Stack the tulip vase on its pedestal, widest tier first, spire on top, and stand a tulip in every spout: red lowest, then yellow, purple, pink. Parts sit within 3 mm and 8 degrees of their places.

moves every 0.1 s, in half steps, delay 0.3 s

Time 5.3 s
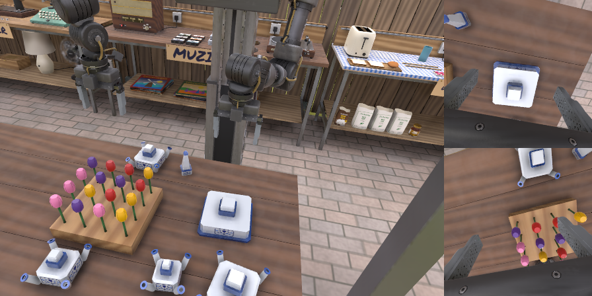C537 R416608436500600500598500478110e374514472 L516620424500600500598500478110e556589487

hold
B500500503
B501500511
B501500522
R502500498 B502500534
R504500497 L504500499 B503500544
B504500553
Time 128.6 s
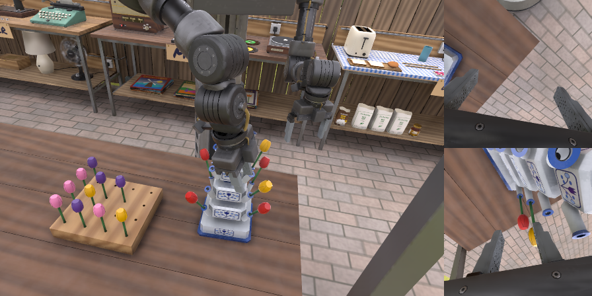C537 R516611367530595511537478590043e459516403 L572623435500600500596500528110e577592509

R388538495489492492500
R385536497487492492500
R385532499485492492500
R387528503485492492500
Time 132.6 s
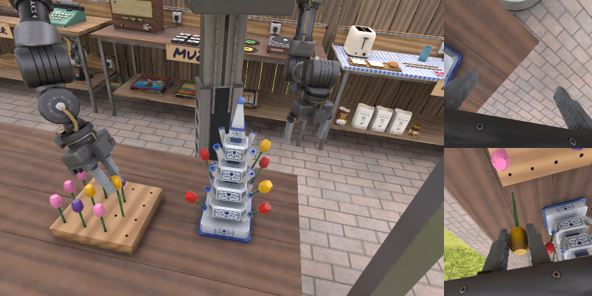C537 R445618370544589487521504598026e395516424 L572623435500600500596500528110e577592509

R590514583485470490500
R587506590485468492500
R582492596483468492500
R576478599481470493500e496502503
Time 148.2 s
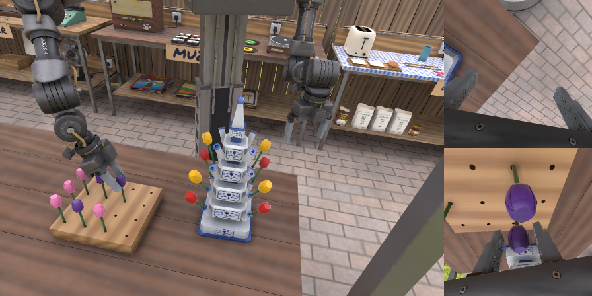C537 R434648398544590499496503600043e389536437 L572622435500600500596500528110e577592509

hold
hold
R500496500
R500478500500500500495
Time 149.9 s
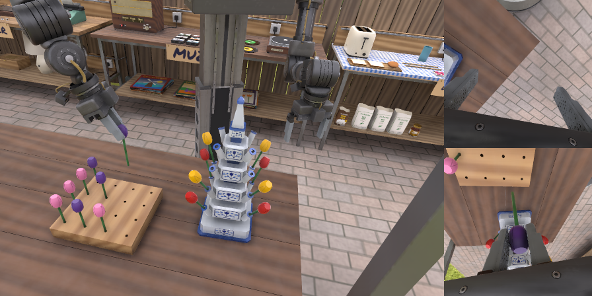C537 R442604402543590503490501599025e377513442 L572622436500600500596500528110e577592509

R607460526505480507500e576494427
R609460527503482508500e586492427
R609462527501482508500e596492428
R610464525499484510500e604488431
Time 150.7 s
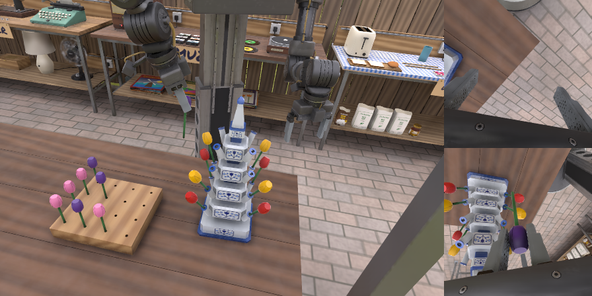C537 R483586411531593519465493594025e405510416 L572622435500600500596500528110e577592509

R611474517484494514500e650438467
R611476517482496514500e661438485
R611478517480498515500e664438498
R613480515476500515500e672432515
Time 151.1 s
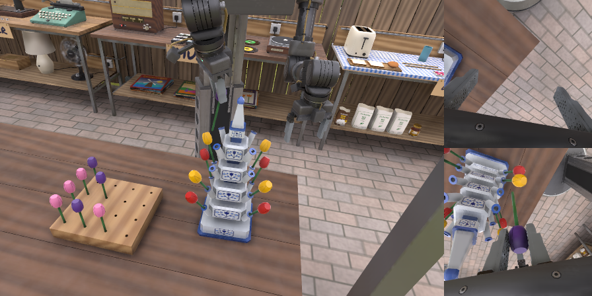C537 R505581415521596516459494591025e431502404 L572623435500600500596500528110e577592509

R612494511474502515500e675442533
R602512504474502515500e665460546
R564546490478502511500e616500536
R519572478487502508500e558534516
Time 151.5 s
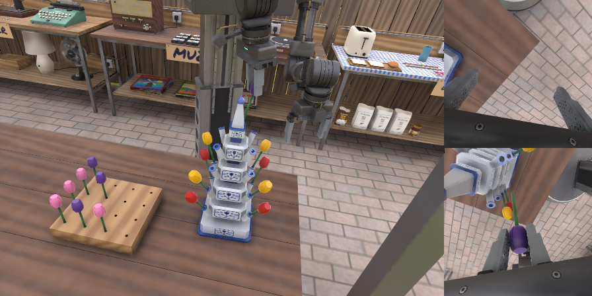C537 R527576417511599503457502590025e463489403 L572622435500600500596500528110e577592509

R487572476e510546497
R478552481498500500500
R483528488
R494512497
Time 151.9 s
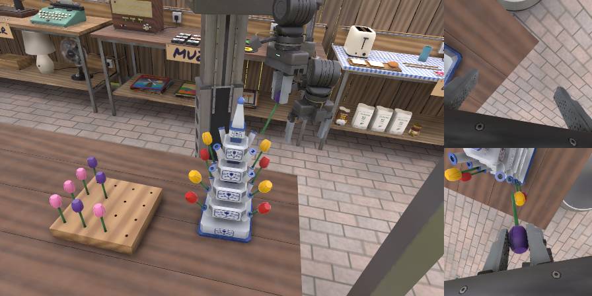C537 R542584416501599488458511590025e488487409 L573622436500600500596500528110e577592509

hold
R502500502
hold
hold
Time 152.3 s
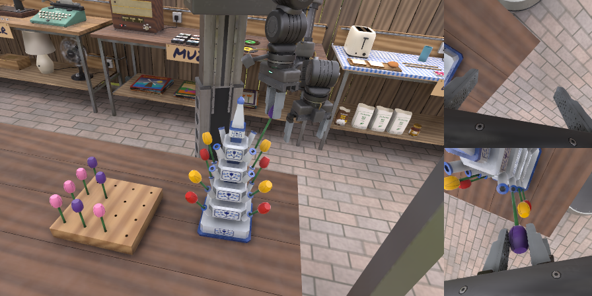C537 R538591413502599487458512590025e486492408 L572622435500600500596500528110e577592509

hold
hold
R500500502
R496504499502502502500
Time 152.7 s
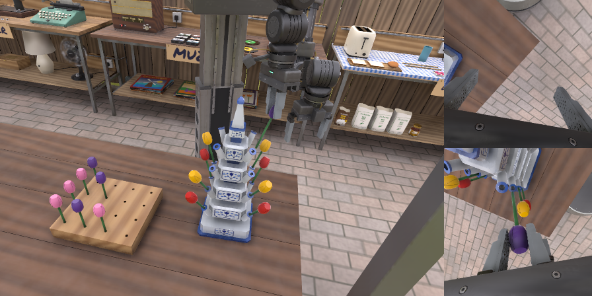C537 R538591413501599487458512590025e486492408 L572623435500600500596500528110e577592509

R493508495
R491510495
R493510495
R495510495
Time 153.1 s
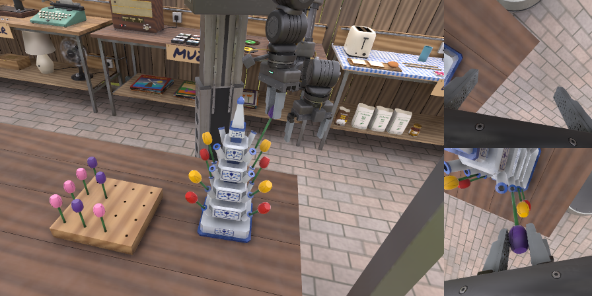C537 R538592413501599488459511590025e486493408 L572622436500600500596500528110e577592509

R497510496
hold
R498504500
hold
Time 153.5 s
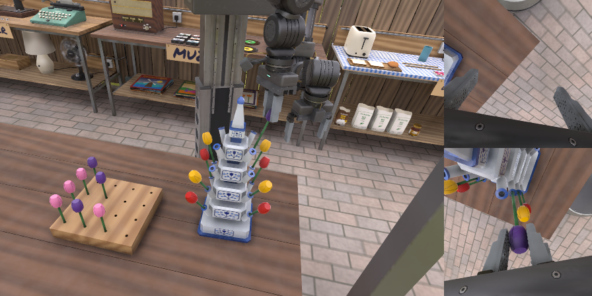C537 R537593412501599488459511590025e486494408 L572622435500600500596500528110e577592509

hold
hold
R494510497
R491522493
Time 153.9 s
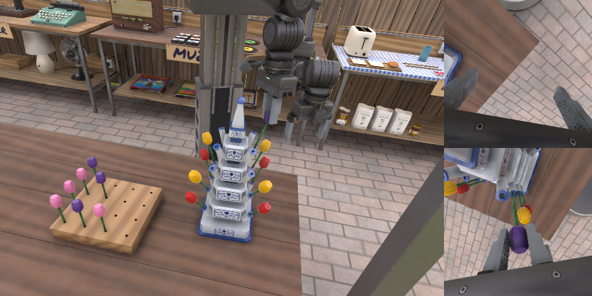C537 R536594412501599488459511590025e485495407 L572622435500600500596500528110e577592509

R487530490
R487528490
R491522493
R493516495500500500518
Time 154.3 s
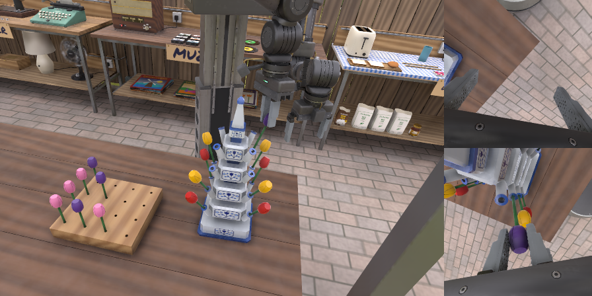C537 R535597411500599488459511590025e484496407 L572622435500600500596500528110e577592509

hold
hold
hold
R500496500
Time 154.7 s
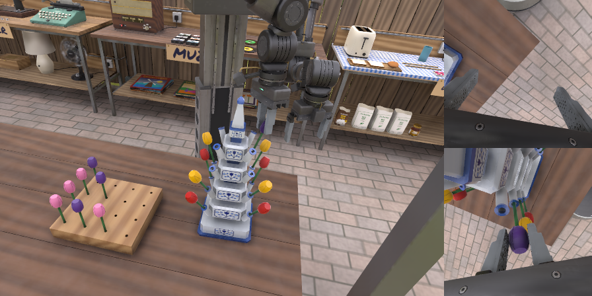C537 R533601410500599488459511590035e483500407 L572622435500600500596500528110e577592509

R503474504
R500450512502498500500
R473436525506492497500
R435444532511486493500e418456481
R401468531515482490500e378472476
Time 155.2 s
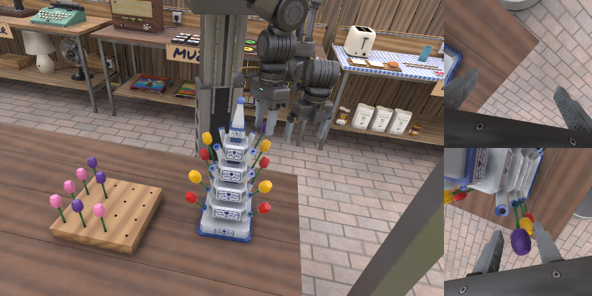C537 R533600410500599488459511590043e483499406 L572623435500600500596500528110e577592509

R384492525519480490500
R378514520520484488500
R381524514520490487500
R384534507520496485500
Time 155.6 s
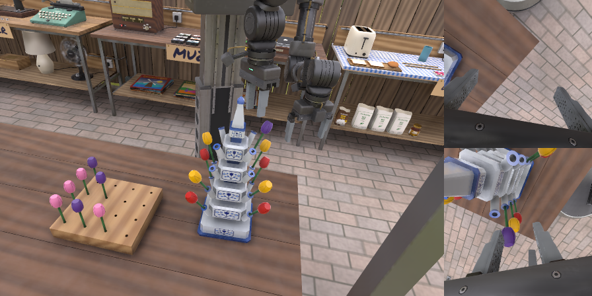C537 R524589415505600494452507587043e469491404 L573622436500600500596500528110e577592509

R387540499520502485500
R390546493520506485500e352542537
R392550490518510484500e367536547
R393552482516514484500
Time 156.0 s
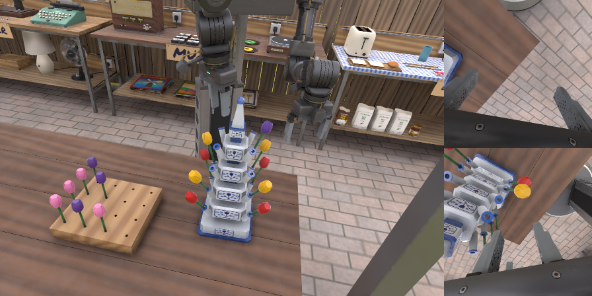C537 R500593418514599508446501584043e437496403 L572623435500600500596500528110e577592509

R396552478514516484500
R398554474513516481500
R399554472511516481500
R399554470508516483500
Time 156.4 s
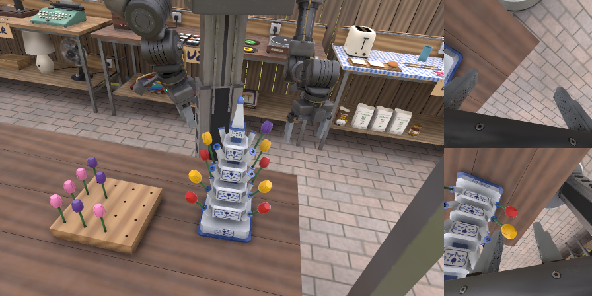C537 R476604416527594520452495587043e404506416 L572622435500600500596500528110e577592509

R399552470506514483500
R397548470504512484500e461522537
R395546470500512484500e467520534
R395542472496510483500e469528536
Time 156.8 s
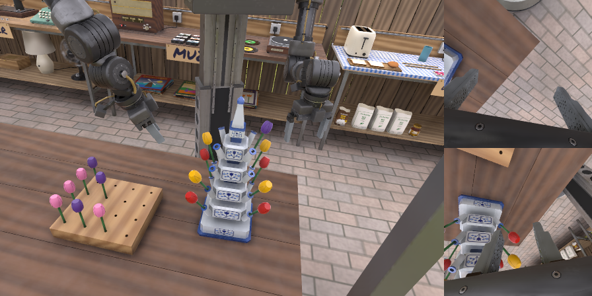C537 R456615411541588523461494592043e391512427 L572622435500600500596500528110e577592509

R391544473496508483500
R398548474494506485500
R410554476494506487500
R440556484
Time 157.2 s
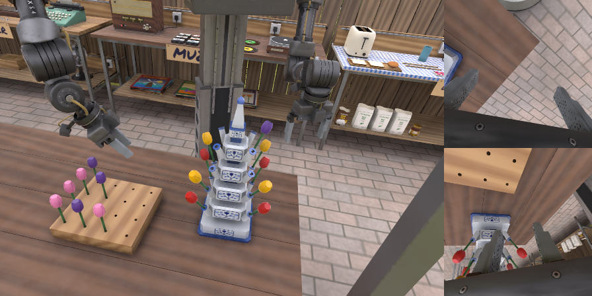C537 R438623406551583520466498594043e386516432 L572623435500600500596500528110e577592509

R469550492499502496500
R492532497
hold
hold
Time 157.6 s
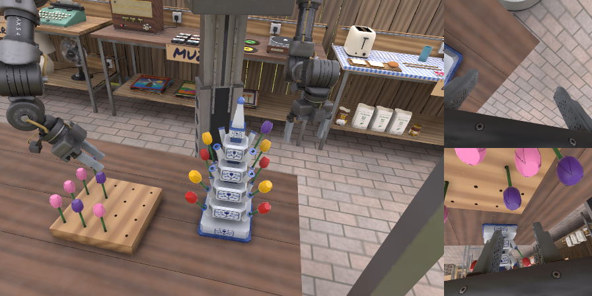C537 R420633402559579516470503595043e386525434 L572622435500600500596500528110e577592509

hold
hold
R502524498
R502546498498500502500
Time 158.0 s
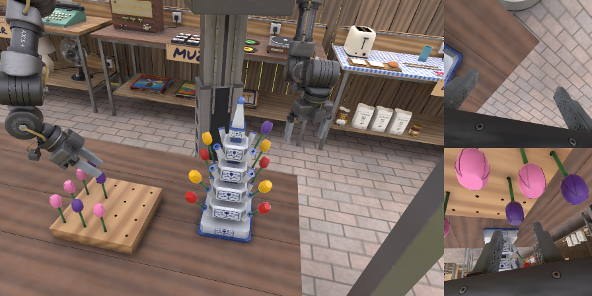C537 R419637402560578516470504595043e389529434 L572622435500600500596500528110e577592509

R502556498
R500546500
R502528500
hold
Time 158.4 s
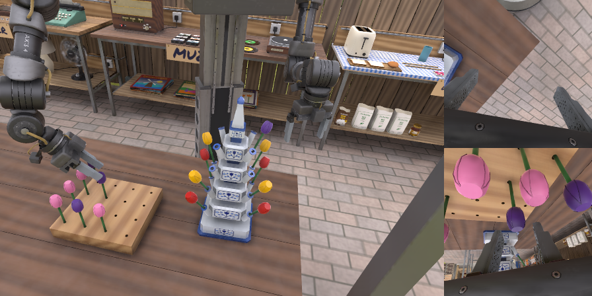C537 R420641401560579515470504595043e391533433 L572622435500600500596500528110e577592509

hold
R500498500500500500479
hold
hold
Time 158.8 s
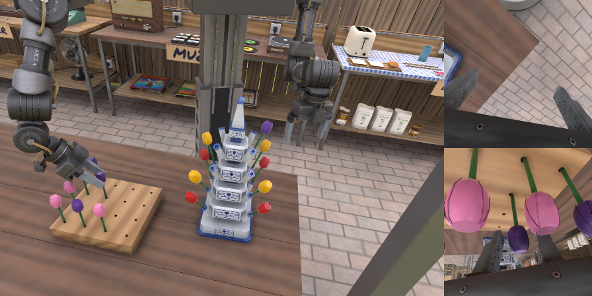C537 R420648401560579515470505595043e394538433 L572622435500600500596500528110e577592509

hold
R500498500500500500494
R500480500
R498456502
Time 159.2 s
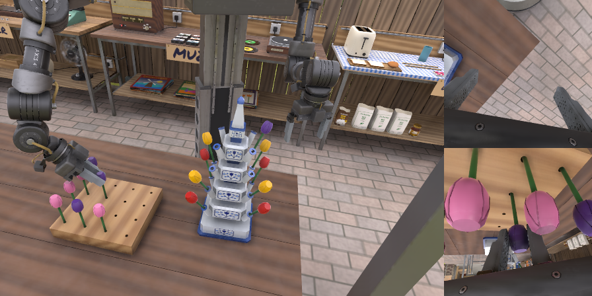C537 R420647401560579515470504595026e394538433 L572622435500600500596500528110e577592509

R498430502
R499414504
R501398504
R506386503502500500500
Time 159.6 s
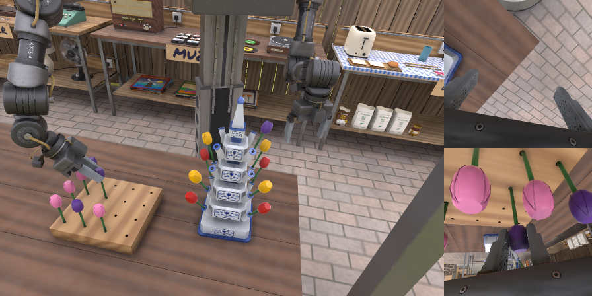C537 R419642401559579515470505595026e392535433 L572623435500600500596500528110e577592509

R518384498506500501500e468418516
R531388494508500501500
R552398485512500502500
R572414477516500502500
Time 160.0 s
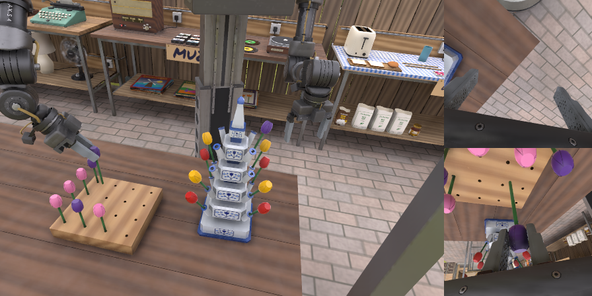C537 R420619402559579515471504595026e381515438 L572622435500600500596500528110e577592509

R591436470520500503500
R600454463520500505500
R606466460519500507500
R606468460519502509500
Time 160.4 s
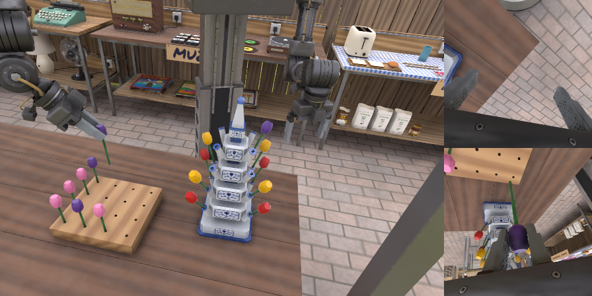C537 R431603399558579521471496596026e381508436 L572622436500600500596500528110e577592509

R606468460519504513500
R605466457514504514500
R603468457512506518500e598478442
R601468457512508520500
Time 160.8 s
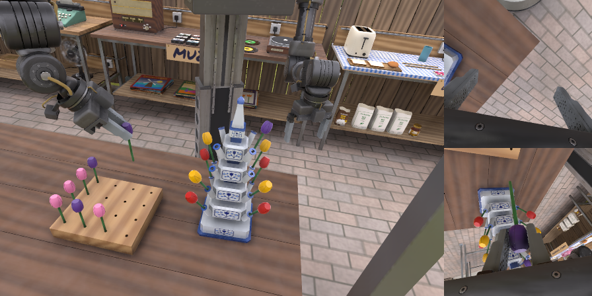C537 R451596391554578531472482594026e393506424 L572623435500600500596500528110e577592509

R603468457509508521500
R604472461507510521500
R606474464503512521500
R607478466501514520500
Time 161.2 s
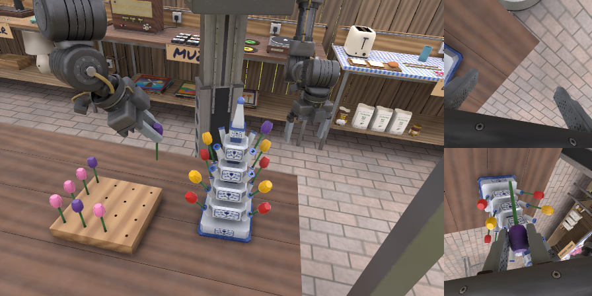C537 R471590382546581536480470593026e413503411 L572622435500600500596500528110e577592509

R609482470502514518500
R613484473500516516500
R616488477500516514500
R616492479498516512500
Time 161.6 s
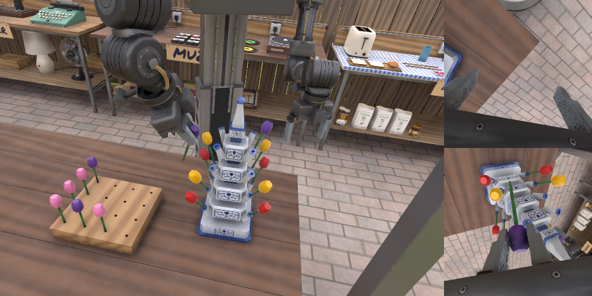C537 R492585374537586535492465593026e435500404 L572622435500600500596500528110e577592509

R617498485499516508500
R616502489497518506500
R605518498497516504500
R586530503497514504500e577528524
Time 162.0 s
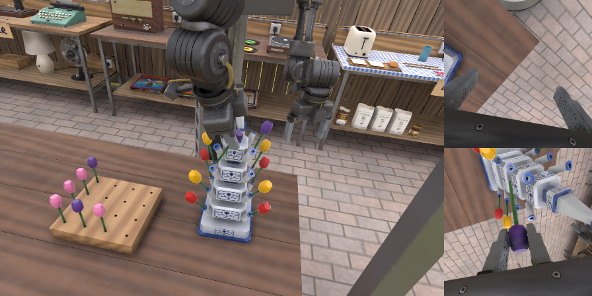C537 R517583369533589531507465593026e466501403 L572623435500600500596500528110e577592509

R551540509498510502500
R517538510
R495526507
R493514505
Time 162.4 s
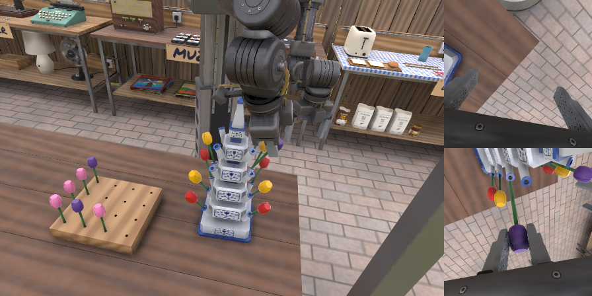C537 R534587369533590527516466593026e481505406 L572623435500600500596500528110e577592509

hold
hold
hold
hold
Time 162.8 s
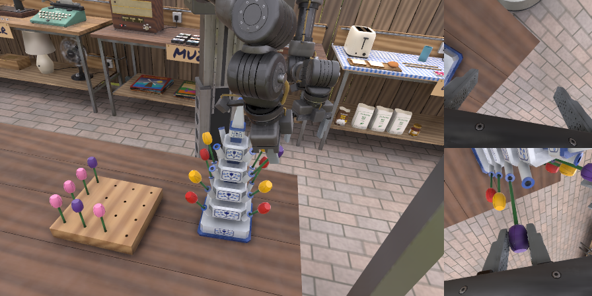C537 R534591370533590526517467593026e481508406 L572622435500600500596500528110e577592509

R498500500
R498502502
R497504504502500502500
R497506506
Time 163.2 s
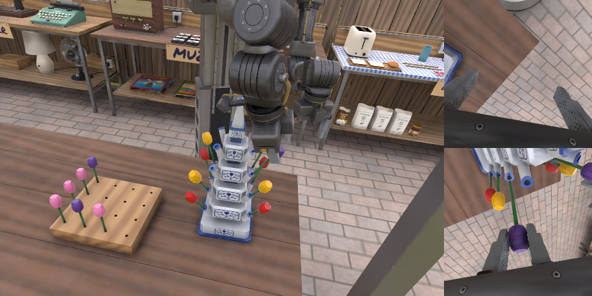C537 R534591370533591526517467593026e481508406 L572623435500600500596500528110e577592509

R497508506
R497510506
R495512505
R496508503
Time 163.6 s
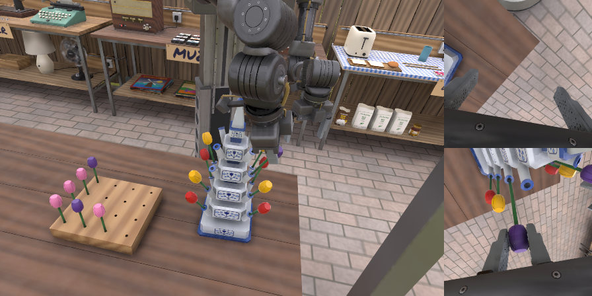C537 R534592371532591527517466593026e481509406 L572623435500600500596500528110e577592509

R498504502
hold
hold
R495512505
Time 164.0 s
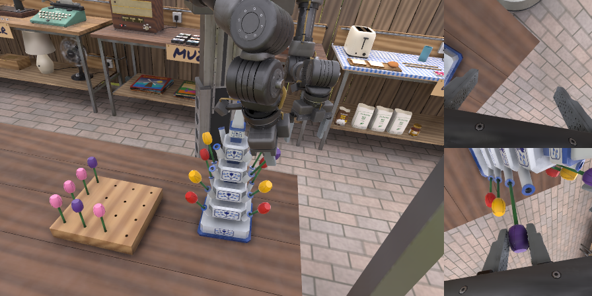C537 R533594372532591527517466593026e480510406 L572622435500600500596500528110e577592509

R493524509
R488530513
R490528511
R493522509
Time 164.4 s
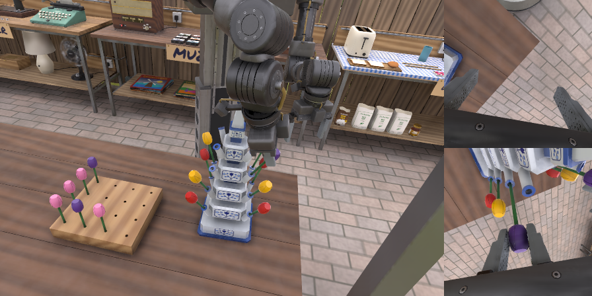C537 R532596373532591527517466593026e478511406 L572622435500600500596500528110e577592509

R495516509500500500517
hold
R500502502
hold
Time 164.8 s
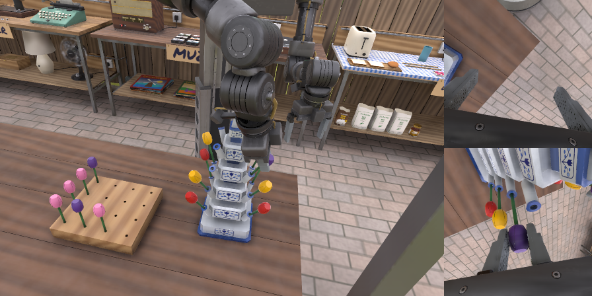C537 R531601374532591527517466593026e476514405 L572622435500600500596500528110e577592509

R500496498
R497476492
R490456483498500500500
R461454477497500496500
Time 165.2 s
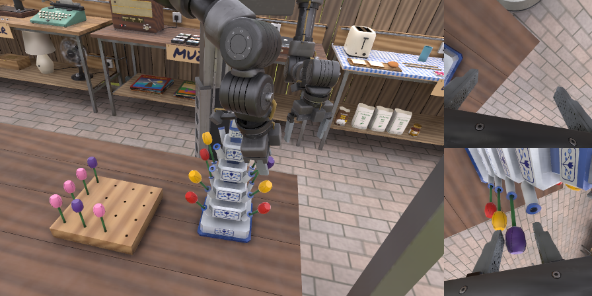C537 R531601375532591527517466593043e475514405 L572622435500600500596500528110e577592509

R427470474495500491500
R398498478493500489500
R389524485492500487500
R390540491491500489500
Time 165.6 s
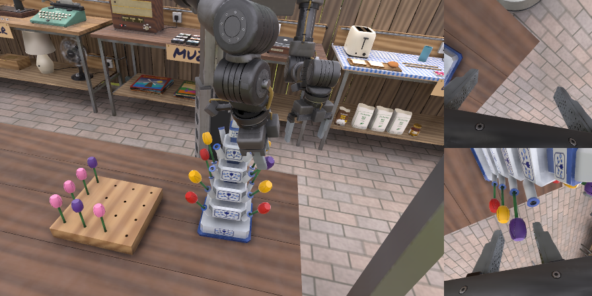C537 R526594372534591525517468593043e471510404 L573623435500600500596500528110e577592509

R394542492491500489500
R398542496493500491500
R395544498493502491500e402520523
R393544498491502491500e410516522
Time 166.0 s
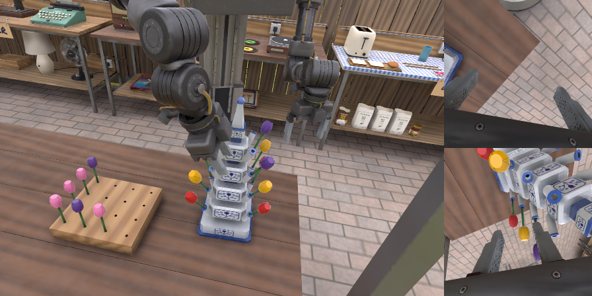C537 R505599369541589520514472595043e446512403 L572622435500600500596500528110e577592509

R391546498491502493500e418518525
R393544498493500495500
R393544502493502495500
R393542502490502497500
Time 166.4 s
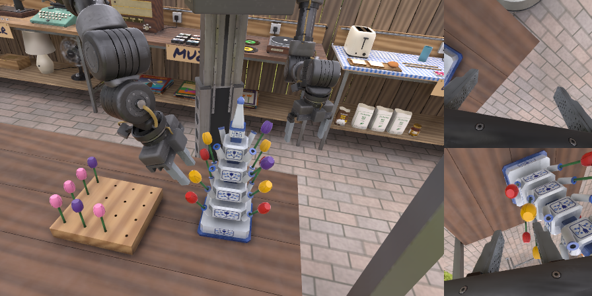C537 R484608368547587515514476596043e427516407 L572622435500600500596500528110e577592509

R390544506490502499500
R390540506490502499500
R388538507488504500500
R388536509488504502500
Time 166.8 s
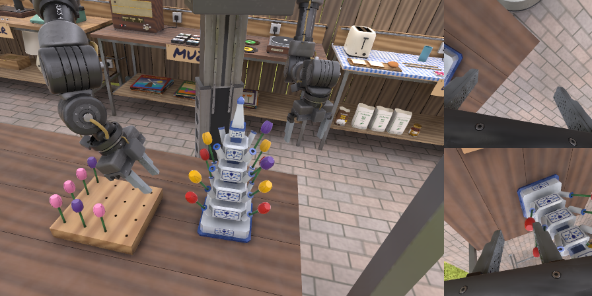C537 R463616369549587510514481597043e413520413 L572623435500600500596500528110e577592509

R388532511487506504500
R388530511485506504500
R388528511483506504500
R391532512483506506500
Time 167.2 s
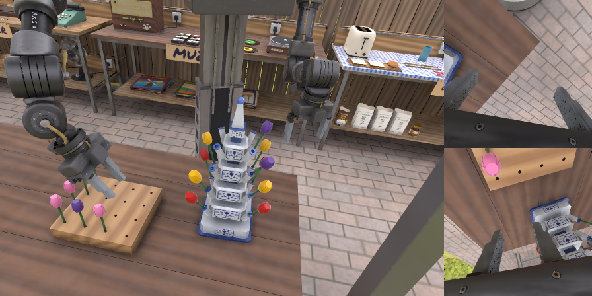C537 R441624370549587502516489598043e402524420 L572622435500600500596500528110e577592509

R404538511485506506500
R438544508
R469544504496504501500
R494530499
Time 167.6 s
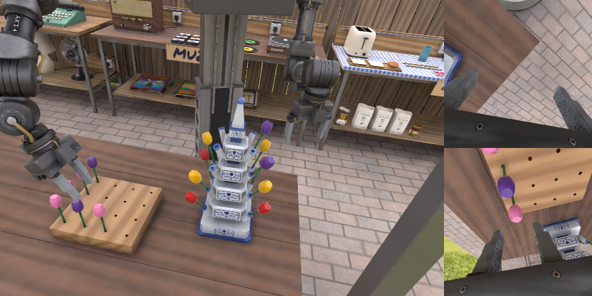C537 R420630373546588491520500598043e392526429 L572622435500600500596500528110e577592509

R498514500
hold
hold
hold
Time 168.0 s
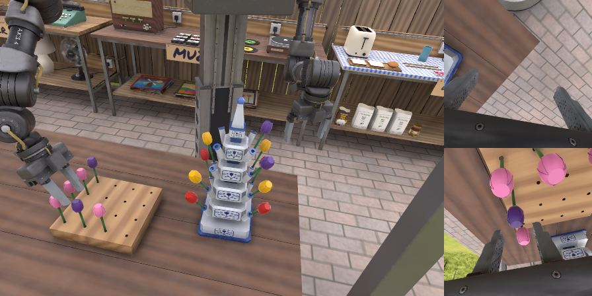C537 R413637374545589487522503597043e392531431 L572623435500600500596500528110e577592509

R502524498500500502500
R503546496502500502500
R504556499
R502546498
